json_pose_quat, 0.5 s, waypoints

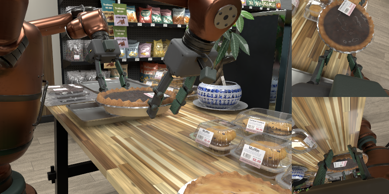R 440 -543 154, -5 53 -84, -100 -8 0, 60. L 418 -291 151, 4 -54 -84, -100 -8 0, 59. Camera 79 -1080 319, 48 85 -21, 87 -49 1
{"right": {"position": [0.440, -0.543, 0.154], "rotation": [0.189, -0.705, 0.651, 0.206], "gripper": 0.060}, "left": {"position": [0.418, -0.291, 0.151], "rotation": [0.191, 0.707, -0.650, 0.206], "gripper": 0.059}}

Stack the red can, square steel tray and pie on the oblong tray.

{"right": {"position": [0.475, -0.376, 0.195], "rotation": [0.197, -0.694, 0.661, 0.207]}, "left": {"position": [0.462, -0.126, 0.194], "rotation": [0.197, 0.692, -0.663, 0.205]}}
